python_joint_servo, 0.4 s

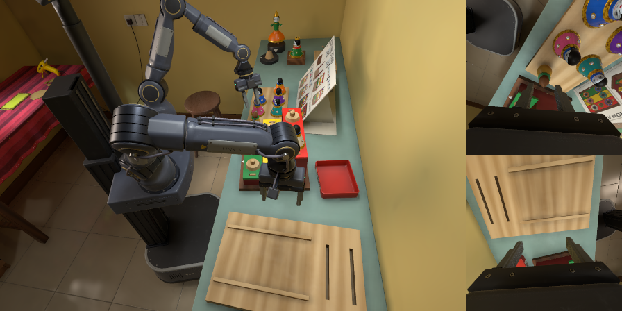R joints 39 24 29 82 -32 75 -73, 469 -409 1022, 0 1 -100, -93 36 0, 86. L joints -1 28 -5 103 3 43 -81, 476 174 935, 9 -33 -94, 96 27 0, 42. Torso joints 516. Base. Camera 361 -833 1670, -1 69 -72, 99 -11 -12
right.servo_j([0.682, 0.415, 0.514, 1.432, -0.556, 1.303, -1.273])
right.gripper.move(0.086)
left.servo_j([-0.021, 0.496, -0.086, 1.803, 0.056, 0.750, -1.406])
left.gripper.move(0.042)
torso.move(0.516)
base.move(0.000, 0.000, 0.000)

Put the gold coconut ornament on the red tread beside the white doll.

right.servo_j([0.681, 0.416, 0.514, 1.431, -0.556, 1.304, -1.273])
left.servo_j([-0.022, 0.560, -0.077, 1.807, 0.058, 0.685, -1.406])
left.gripper.move(0.036)
